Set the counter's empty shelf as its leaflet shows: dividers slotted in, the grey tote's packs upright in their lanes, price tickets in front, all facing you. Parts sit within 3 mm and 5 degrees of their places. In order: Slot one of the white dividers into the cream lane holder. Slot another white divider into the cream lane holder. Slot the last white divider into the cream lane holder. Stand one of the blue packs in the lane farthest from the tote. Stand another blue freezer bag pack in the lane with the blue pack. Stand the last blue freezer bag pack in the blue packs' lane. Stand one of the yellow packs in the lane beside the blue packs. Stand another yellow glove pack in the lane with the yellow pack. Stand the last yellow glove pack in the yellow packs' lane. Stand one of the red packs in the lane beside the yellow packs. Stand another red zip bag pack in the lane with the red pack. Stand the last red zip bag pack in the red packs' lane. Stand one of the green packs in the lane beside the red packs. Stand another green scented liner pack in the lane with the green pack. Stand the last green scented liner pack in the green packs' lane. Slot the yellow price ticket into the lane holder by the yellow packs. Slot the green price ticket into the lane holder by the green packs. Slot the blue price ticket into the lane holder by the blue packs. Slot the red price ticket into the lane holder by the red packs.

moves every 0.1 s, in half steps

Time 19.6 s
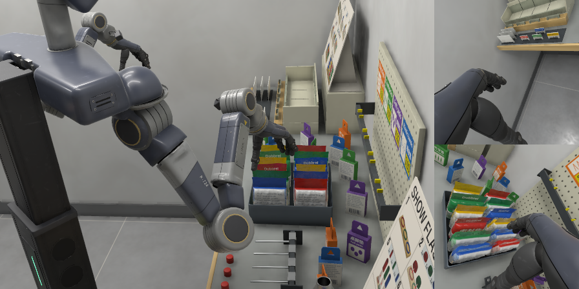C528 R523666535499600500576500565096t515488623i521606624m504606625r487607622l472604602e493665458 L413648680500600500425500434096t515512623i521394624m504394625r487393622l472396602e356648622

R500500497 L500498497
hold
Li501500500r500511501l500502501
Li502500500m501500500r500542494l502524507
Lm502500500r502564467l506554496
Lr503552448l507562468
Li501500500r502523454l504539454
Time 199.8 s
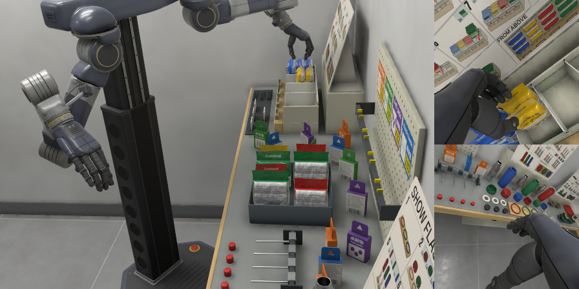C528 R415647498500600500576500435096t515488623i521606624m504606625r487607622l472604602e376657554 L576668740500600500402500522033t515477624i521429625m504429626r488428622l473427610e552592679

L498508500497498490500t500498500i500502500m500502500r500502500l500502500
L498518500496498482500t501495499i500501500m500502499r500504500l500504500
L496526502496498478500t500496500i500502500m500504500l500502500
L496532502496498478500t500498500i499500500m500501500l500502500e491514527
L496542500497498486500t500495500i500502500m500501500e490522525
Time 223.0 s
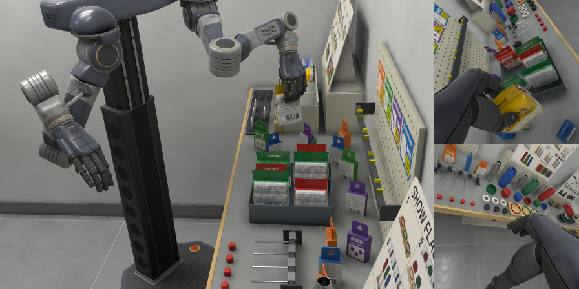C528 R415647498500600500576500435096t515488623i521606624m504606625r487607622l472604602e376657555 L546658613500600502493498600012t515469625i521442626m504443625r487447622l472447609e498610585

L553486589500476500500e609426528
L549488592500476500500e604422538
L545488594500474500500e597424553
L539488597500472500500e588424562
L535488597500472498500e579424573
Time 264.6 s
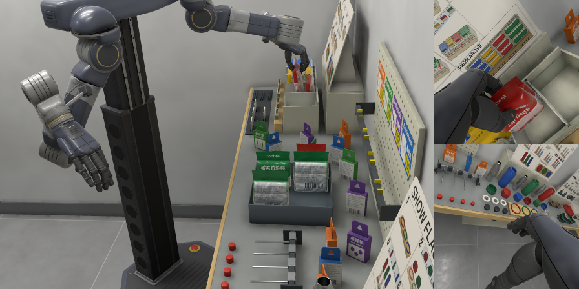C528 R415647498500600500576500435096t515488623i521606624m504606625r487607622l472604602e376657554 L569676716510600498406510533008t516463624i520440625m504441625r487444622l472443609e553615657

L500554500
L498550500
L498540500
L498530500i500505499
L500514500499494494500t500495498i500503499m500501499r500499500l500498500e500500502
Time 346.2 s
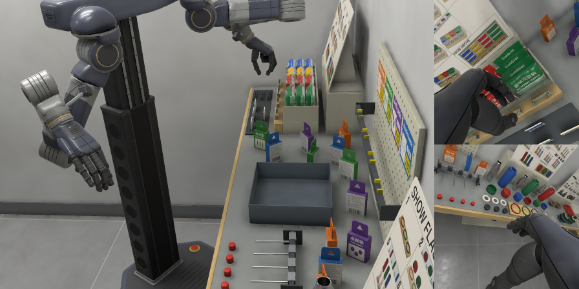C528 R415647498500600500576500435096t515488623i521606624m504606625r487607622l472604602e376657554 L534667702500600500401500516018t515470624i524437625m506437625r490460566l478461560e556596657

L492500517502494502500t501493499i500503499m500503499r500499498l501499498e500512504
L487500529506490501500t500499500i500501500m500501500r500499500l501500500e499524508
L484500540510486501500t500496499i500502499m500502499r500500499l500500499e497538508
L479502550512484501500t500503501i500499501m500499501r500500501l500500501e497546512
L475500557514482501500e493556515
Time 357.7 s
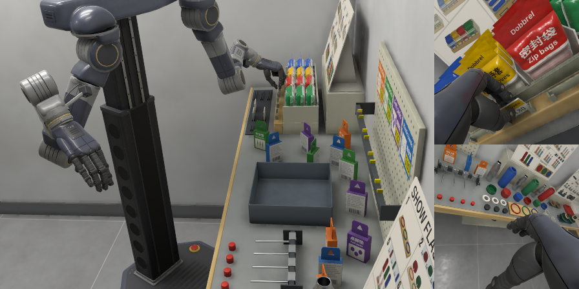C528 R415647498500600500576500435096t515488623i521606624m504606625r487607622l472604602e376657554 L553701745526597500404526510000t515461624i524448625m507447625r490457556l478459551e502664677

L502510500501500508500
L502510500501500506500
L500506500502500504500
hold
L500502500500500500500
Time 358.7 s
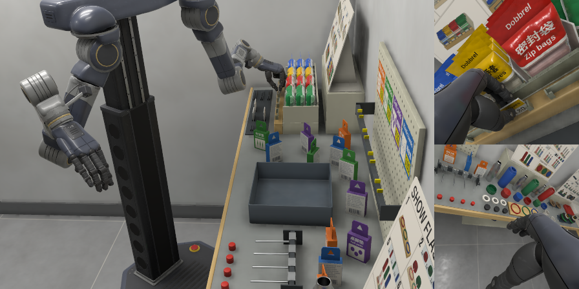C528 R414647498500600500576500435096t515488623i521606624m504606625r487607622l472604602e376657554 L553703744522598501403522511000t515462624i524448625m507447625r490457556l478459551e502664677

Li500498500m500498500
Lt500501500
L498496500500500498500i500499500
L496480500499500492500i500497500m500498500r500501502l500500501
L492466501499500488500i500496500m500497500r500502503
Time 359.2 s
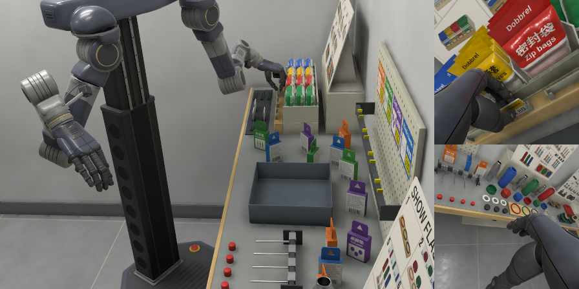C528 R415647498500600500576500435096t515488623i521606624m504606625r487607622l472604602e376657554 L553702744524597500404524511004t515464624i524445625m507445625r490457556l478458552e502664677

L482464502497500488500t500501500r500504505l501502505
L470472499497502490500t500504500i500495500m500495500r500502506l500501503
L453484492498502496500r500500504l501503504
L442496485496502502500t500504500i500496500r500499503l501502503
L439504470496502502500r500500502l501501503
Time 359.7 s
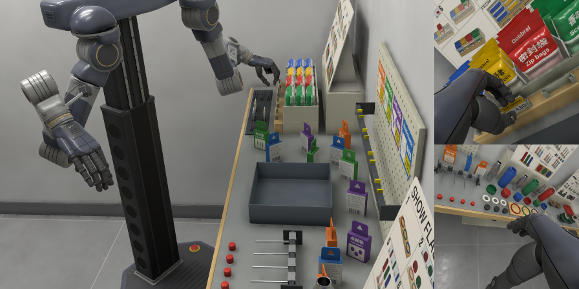C528 R415647498500600500576500435096t515488623i521606624m504606625r487607622l472604602e376657554 L543696743530596498405530511014t515468624i524439625m507439625r490460563l479462557e500665676

L441510453r500500502
L444518439498502500500r500500502
L445520427l500499501
L445520425
L447520429
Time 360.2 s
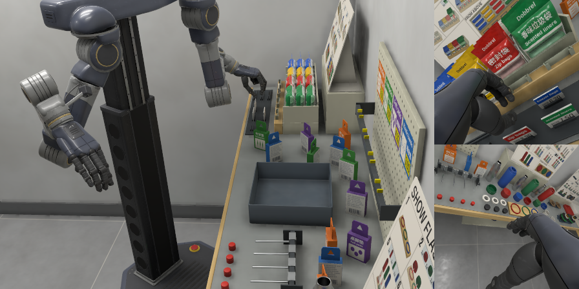C528 R415647498500600500576500435096t515488623i521606624m504606625r487607622l472604602e376657554 L527700725529596497405529512015t515469624i524438625m507439625r490460566l479461559e487670660

L457516444
L470512461
L484508479
hold
hold
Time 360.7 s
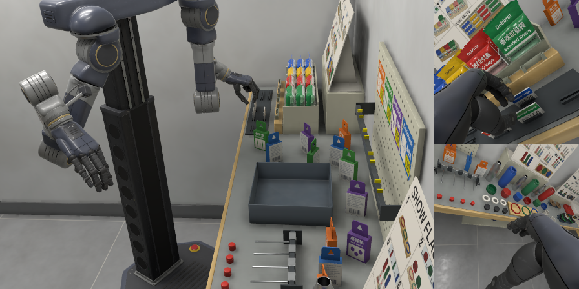C528 R414647498500600500576500435096t515488623i521606624m504606625r487607622l472604602e376657554 L520703715529596496405530512015t515469624i524438625m507439625r490460566l479461559e479670650

hold
hold
hold
L503516492500498500500
L509532485
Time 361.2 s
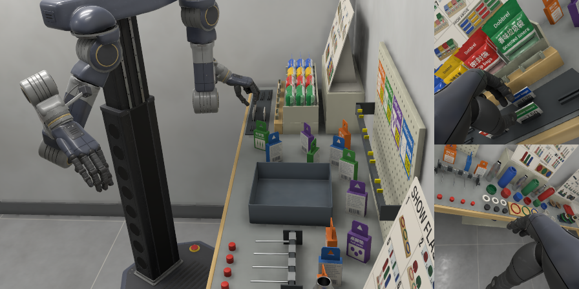C528 R414647498500600500576500435096t515488623i521606624m504606625r487607622l472604602e376657554 L521705714529596496405529511015t515469624i524438625m507439625r490460566l479461559e478670649

L509540485500498500500
L507540489
L506534495
L504526500
L502514502
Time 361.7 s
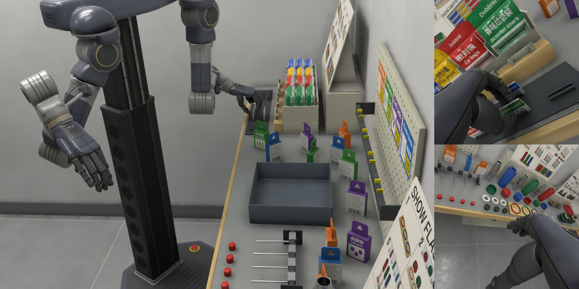C528 R414647498500600500576500435096t515488623i521606624m504606625r487607622l472604602e376657554 L522714712529596497405529510015t515469624i524438625m507439625r490460566l479461559e475669646

L500504502
hold
Lt500497500i500504500m500503500
Lm500504500
Lt500497500i500505500
Lt500497500i500505500m500504500
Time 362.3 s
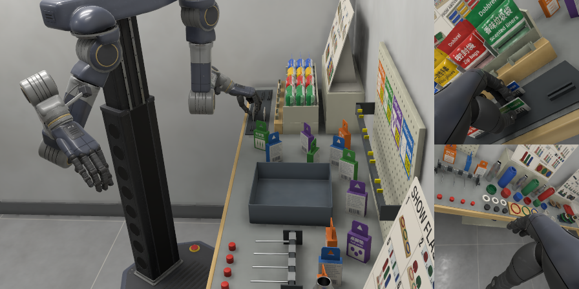C528 R414647498500600500576500435096t515488623i521606624m504606625r487607622l472604602e376657554 L522714712529596497405529510008t515466624i524442625m507442625r490460566l479461559e475669646

Li500505500m500504500
Lt500497501i500505500m500504501
Lt500497501i500505500m500504501
Lt500496500m500504500
Lt500497499i499501499m500502499
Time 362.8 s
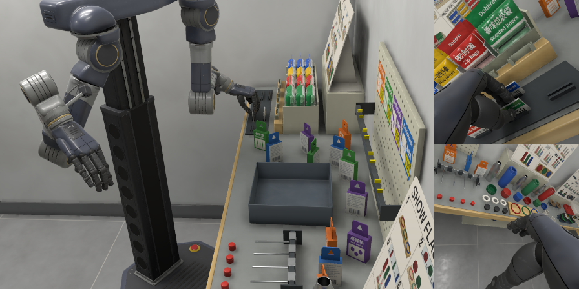C528 R414647498500600500576500435096t515488623i521606624m504606625r487607622l472604602e376657554 L522714712529596497405529510001t515463625i525448626m507447626r490460566l479461559e475669646

Lt501492497i498503498m499503498r500500499l500500499
Lt501487495i498505497m499505496r500500497l500500497
Lt502485495i498507498m499506497l501500497
L500498500m500507497r500500497
L500486500r500500497l501499498
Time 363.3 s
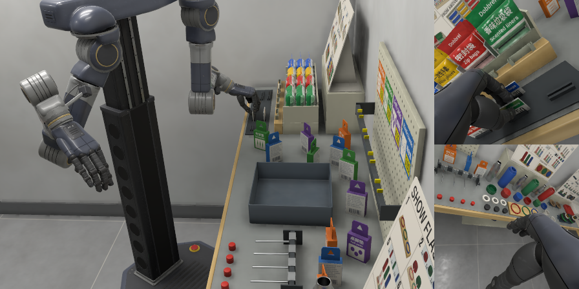C528 R414647498500600500576500435096t515488623i521606624m504606625r487607622l472604602e376657554 L522714712529596497405529510000t515461624i523448626m506447625r490460563l479461556e475669646

L500472502t502487495i499507497l500500498
L500468502r500500497l500500498
L500472502r500500497l500500498
L500484500
L500496502r500499497l500499498
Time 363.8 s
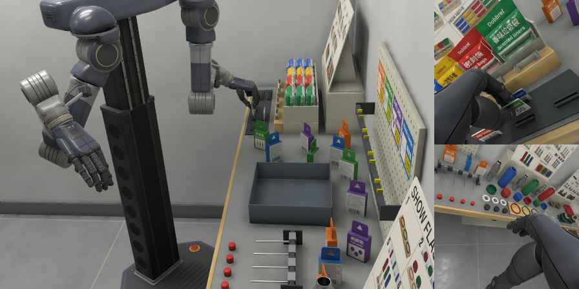C528 R414647498500600500576500435096t515488623i521606624m504606625r487607622l472604602e376657554 L522707712529596497405529510000t515462624i524449625m507448625r490460559l479460553e475669646

hold
hold
Li498505498r499499499l500499499
hold
hold
L500500502t501487495r500499499
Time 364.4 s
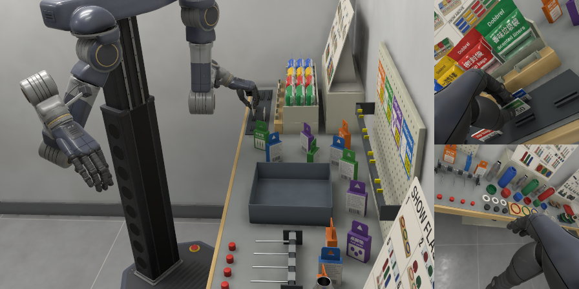C528 R414647498500600500576500435096t515488623i521606624m504606625r487607622l472604602e376657554 L522707712529596497405529510000t515461624i523448625m507448625r490458557l478458551e475669646

hold
hold
L500476500
L502454498
L513454487
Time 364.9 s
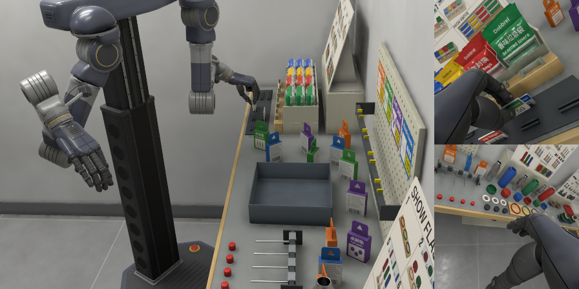C528 R414647498500600500576500435096t515488623i521606624m504606625r487607622l472604602e376657554 L523702712529596497405529510000t515462624i523448625m507448625r490458556l478458551e475669646

L523464470498502498500
L537476448498504496500
L550486435497504494500
L558492434497504494500e459486470
L561498444500504496500
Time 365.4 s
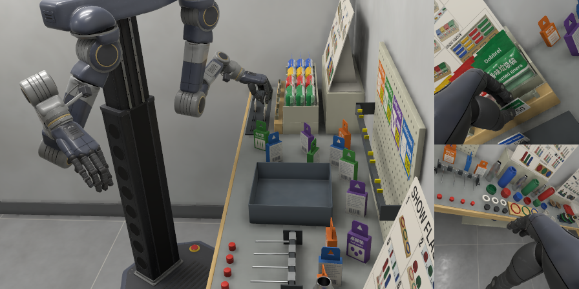C528 R414647498500600500576500435096t515488623i521606624m504606625r487607622l472604602e376657554 L536696696532595494406533513000t515462624i523448625m507448625r490458556l478458551e465666639

L557506462500502496500
L548512481
L529508493
L510502499
hold
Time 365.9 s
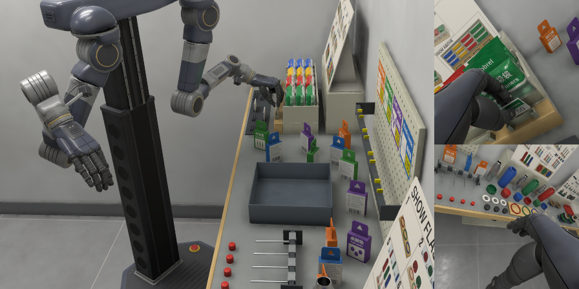C528 R415647498500600500576500435096t515488623i521606624m504606625r487607622l472604602e376657554 L545697692533594494407534514000t515462624i523448625m507448625r490458556l478458551e462666639

hold
hold
L496502504
L496504504
L498510502500502502500
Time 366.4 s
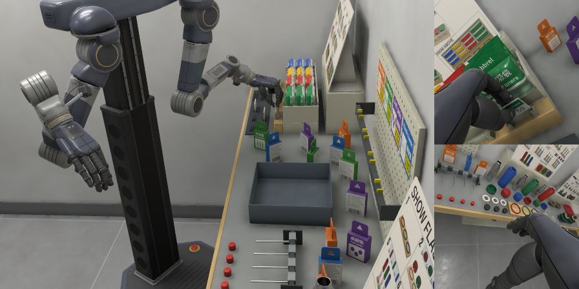C528 R414647498500600500576500435096t515488623i521606624m504606625r487607622l472604602e376657554 L544698692533594494407534514000t515462624i523448625m507448625r490458556l478458551e462666639

L500514502500502504500
L502516502501500506500
L504516502501498510500
L504516502501500510500
L502514502501500508500
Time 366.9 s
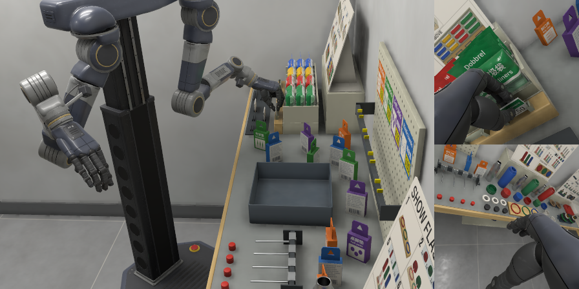C528 R414647498500600500576500435096t515488623i521606624m504606625r487607622l472604602e376657554 L545703692526596494405527514000t515462624i523448625m507448625r490458556l478458551e463666640

L500508500
L500502500
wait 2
Lt500494498i500503499m499503498
Lt501500500i500501500m500501500
Lt500501500i500498500m500498500
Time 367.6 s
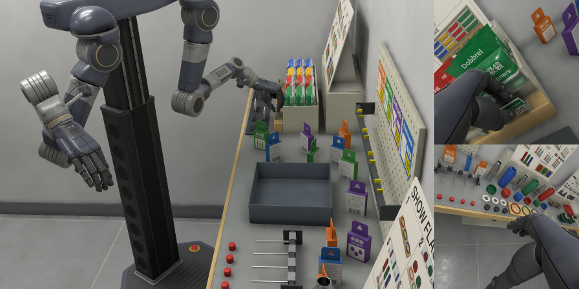C528 R414647498500600500576500435096t515488623i521606624m504606625r487607622l472604602e376657554 L545703692525597495404526514000t515462624i524448625m507448625r490458556l478458551e463666640

Lt500502500i500497500m500497500
Lt500502500
Li500498500
L498492502500500496500t500500499i500497500m500497500r500501502l500501501
L496476502499500490500t500499500r500501504l501503503
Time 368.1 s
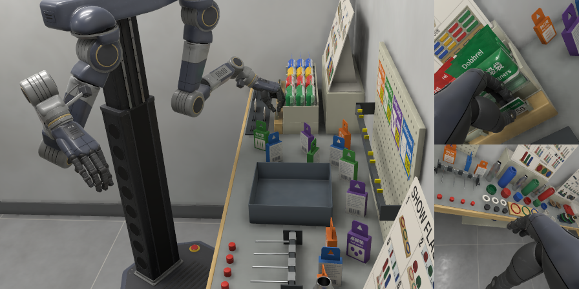C528 R414647498500600500576500435096t515488623i521606624m504606625r487607622l472604602e376657554 L545703692526596495405527514005t515465624i524444625m507444625r490458556l478459551e463666640

L488466505499500488500t500500501i500497500m500497500r500503505l501502505
L481468508499500490500t500501501r500501506l500501503
L471478511500498496500t500503500i500497500m500497500l500500502
L458492518500496504500i500497500r500499503l500500502
L456502528501496506500t500503500i500497500m500497500r500500502
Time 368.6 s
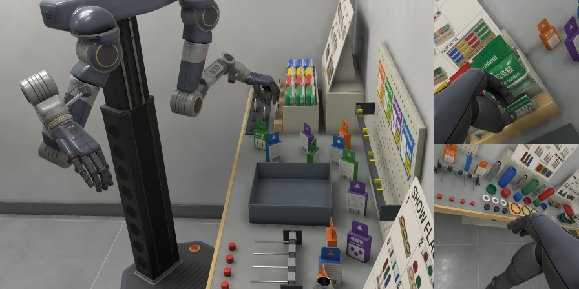C528 R414647498500600500576500435096t515488623i521606624m504606625r487607622l472604602e376657554 L539696693532595495406533513010t515466624i524441625m507441625r490460563l478461556e462665638

L466510541501498506500r500500502
L477518556r500500502l501500502
L485528570500498502500t500501500
L492528569
L495522555l500500501
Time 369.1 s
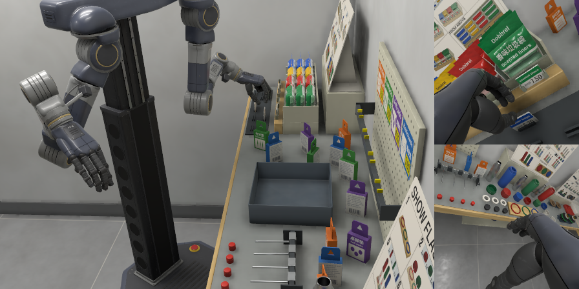C528 R414647498500600500576500435096t515488623i521606624m504606625r487607622l472604602e376657554 L532701710529596496405530511015t515468624i524438625m507438625r490460566l479461559e473669646

L497512534
L497504514
hold
hold
L500500502
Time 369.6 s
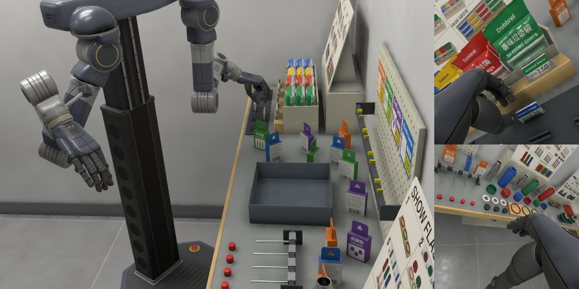C528 R414647498500600500576500435096t515488623i521606624m504606625r487607622l472604602e376657554 L531703714529596496405529511015t515469624i524438625m507438625r490460566l479461559e477670649

L504510498
L507524489
L509534485
L507540487
L505538491
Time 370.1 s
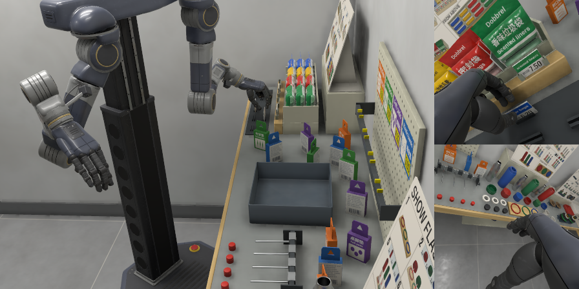C528 R414647498500600500576500435096t515488623i521606624m504606625r487607622l472604602e376657554 L533710711529596496405529511015t515469624i524438625m507438625r490460566l479461559e474669647

L504532496
L502520500
L500508502
hold
hold
Lt500495500i500505500m500505500
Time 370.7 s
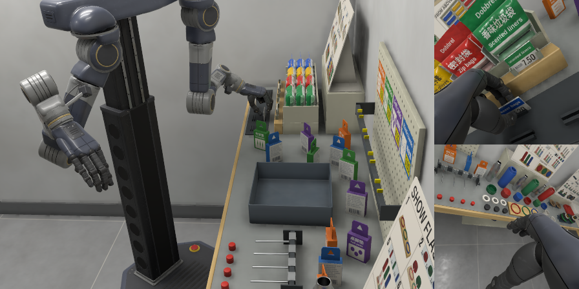C528 R414647498500600500576500435096t515488623i521606624m504606625r487607622l472604602e376657554 L533714711529596496405529511015t515469624i524438625m507438625r490460566l479461559e474669647

hold
Lt500495500i500505500m500505500
Lt500495500i500506500m500505500
Lt500495500i500505500m500505500
Lt500495500i500506500m500505500
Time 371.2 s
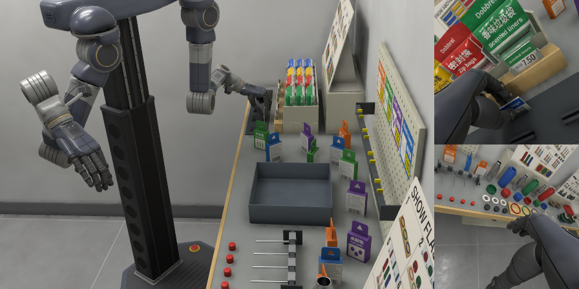C528 R414647498500600500576500435096t515488623i521606624m504606625r487607622l472604602e376657554 L533714711529596496405529511001t515462625i524446626m507445626r490460566l479461559e474669647

L500492502t500497499i499502499m499501499
L500480502t501492497i499504498m499503498r500500498l500500499
L500470502t502486494i498505497m499505496r500500497l501500497
L500470500t502485494i498506497m500506496
L500478500i498507498m500507497r500500497
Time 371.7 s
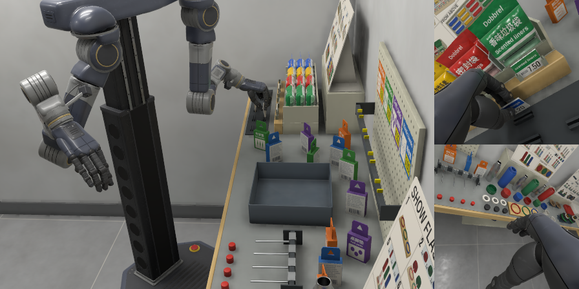C528 R414647498500600500576500435096t515488623i521606624m504606625r487607622l472604602e376657554 L533709711529596497405529511000t515460624i524447625m506446625r490460564l479461558e474669647

L500490502i499507497r500500497l501500498
Ll501500498
Lr500500497l500500498
Ll500500498
L498488500
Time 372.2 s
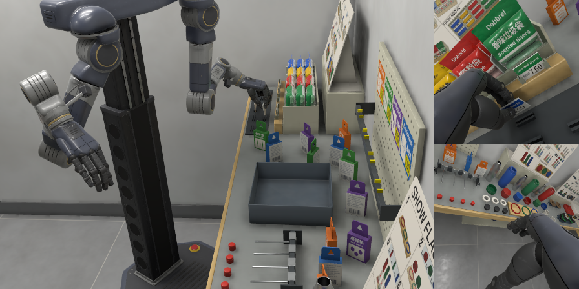C528 R414647498500600500576500435096t515488623i521606624m504606625r487607622l472604602e376657554 L533707711529596496405529511000t515460624i524448625m507447625r490460560l479461554e474669647

L498468500i498506498r500499497l500499498
L501456510
L506458526
L512472543
L516486563500502502500r499499499l500499499
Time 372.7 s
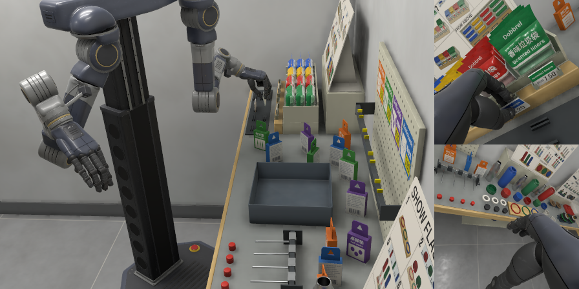C528 R414647498500600500576500435096t515488623i521606624m504606625r487607622l472604602e376657554 L534698714529596497405529511000t515460624i524447625m507447625r490459557l479460552e480670652

L520494581e567496574
L523496592500500502500e566488584
L521496596r500499499l500499499
L523494596
L523494598502500502500
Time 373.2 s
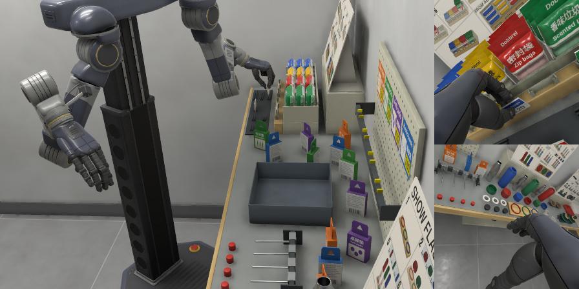C528 R415647498500600500576500435096t515488623i521606624m504606625r487607622l472604602e376657554 L540697738528596496405528512000t515460624i524447625m507447625r490458556l478458551e498666675

L523494598e546454588
L521494594502498502500e546446586
L523494590e532440583
L525496578502500502500e515444575
L530500559
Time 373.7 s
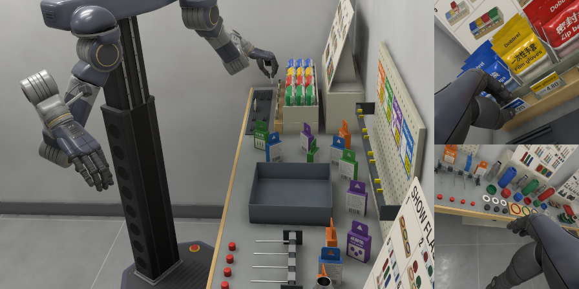C528 R415647498500600500576500435096t515488623i521606624m504606625r487607622l472604602e376657554 L548695766527596497404527512000t515460624i524447625m507447625r490457556l478458550e507650700

L536506537
L540510514
L532510501
L516504497
L502500498500498500500
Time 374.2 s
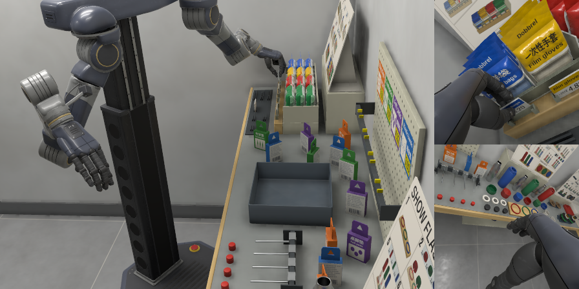C528 R415647498500600500576500435096t515488623i521606624m504606625r487607622l472604602e376657554 L556697771526596497404526512000t515460624i524447625m507447625r490457556l478458550e509645705

L498500500
hold
hold
hold
L500498498
hold
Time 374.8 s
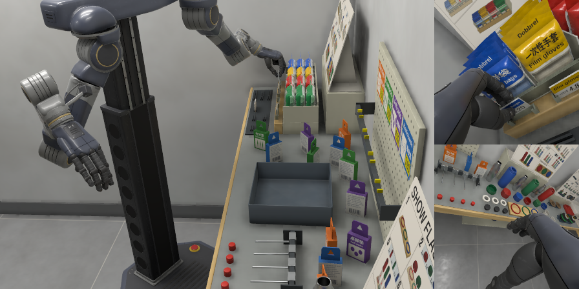C528 R415647498500600500576500435096t515488623i521606624m504606625r487607622l472604602e376657554 L556698771526597497404526511000t515460624i524447625m507447625r490457556l478458550e509645705

L498498498
hold
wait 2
L500504498500502502500
L500512498502502504500
L500514500502500504500
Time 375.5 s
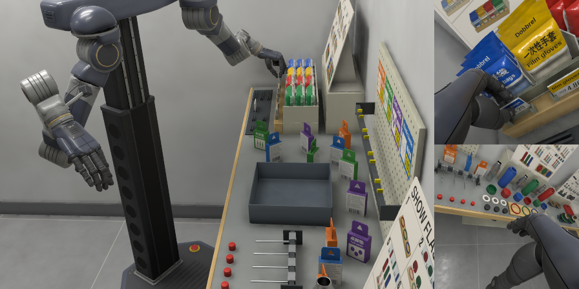C528 R415647498500600500576500435096t515488623i521606624m504606625r487607622l472604602e376657554 L556699771525597498404525512000t515460624i524447625m507447625r490457556l478458550e509645705

L502514500501500506500
L502512500501500506500
L500510500503500506500
L502510498503500506500
L502510498501500506500
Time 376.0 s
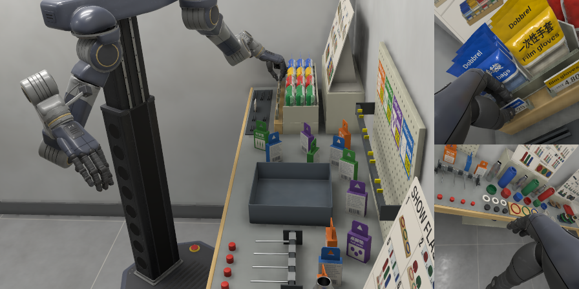C528 R415647498500600500576500435096t515488623i521606624m504606625r487607622l472604602e376657554 L557702771519598499403519513000t515460624i524447625m507447625r490457556l478458550e509645705

L500506498500500504500
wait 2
Lt500493498i499503499m499504498
Lt501500500i500501500m500501500
Lt500502500i500498500m500498500
Lt500503500i500497500m500497500
L498500500
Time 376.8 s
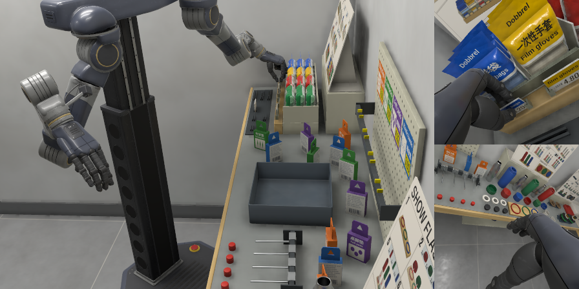C528 R415647498500600500576500435096t515488623i521606624m504606625r487607622l472604602e376657554 L557703771517598499402517513002t515463624i524445625m507445625r490457556l478458550e509645705

hold
L498488500500500496500t500499500i500498500m500498500r500500503l500501503
L494470501499500488500t500499500m500499500r500501504
L486464499499500486500t500501500i500498500m500498500r500502507l501502506
L476468496497502488500t500502500l500501503
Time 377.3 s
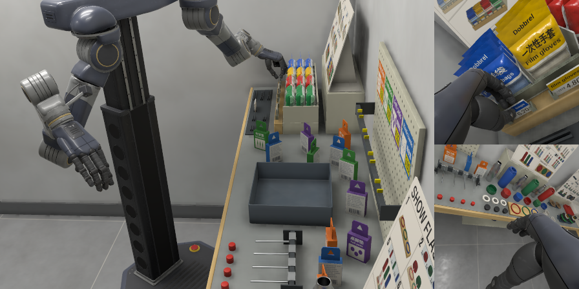C528 R415647498500600500576500435096t515488623i521606624m504606625r487607622l472604602e376657554 L555698771524597499404524512006t515463624i524442625m507442625r490459560l478459554e509646704

L461478492497502490500t500505500i500496500m500496500r500500504l501502503
L442490485497502494500r500500502l501501503e493514489
L435500472i500497500m500497500r500500502e498520476
L439508454r500500502
L446516435t500501500r500500502l500500501
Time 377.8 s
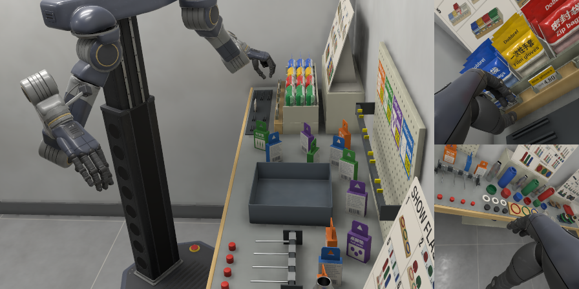C528 R414647498500600500576500435096t515488623i521606624m504606625r487607622l472604602e376657554 L541696764529596497405529513014t515468624i524439625m507438625r490459565l479461559e507652698

L446518423l500500501
L444520419
L444520419
L451518430498502498500
L463514447
